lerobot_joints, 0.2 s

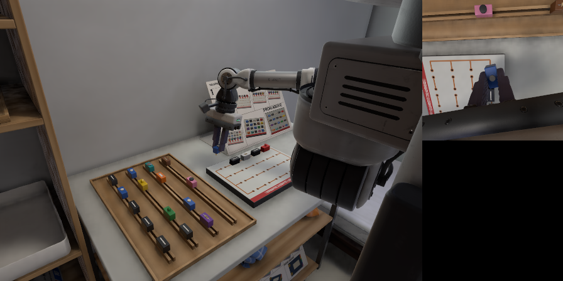R joints 76 96 -94 105 -73 81 -74, 685 -155 111, -3 20 -98, 98 20 1, 17. Torso joints 601. Base. Camera 96 345 522, 70 -56 -45, -61 -79 2
{"j1.pos": 76.2, "j2.pos": 96.4, "j3.pos": -93.7, "j4.pos": 104.9, "j5.pos": -73.5, "j6.pos": 81.1, "j7.pos": -74.4, "grip.pos": 15, "t1.pos": 601.1, "forward.pos": 0.0, "left.pos": 0.0, "turn_left.pos": 0.0}

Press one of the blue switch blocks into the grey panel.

{"j1.pos": 78.6, "j2.pos": 95.6, "j3.pos": -95.6, "j4.pos": 106.2, "j5.pos": -75.4, "j6.pos": 78.1, "j7.pos": -67.5, "grip.pos": 0, "t1.pos": 601.0, "forward.pos": -0.2, "left.pos": -0.2, "turn_left.pos": 0.0}
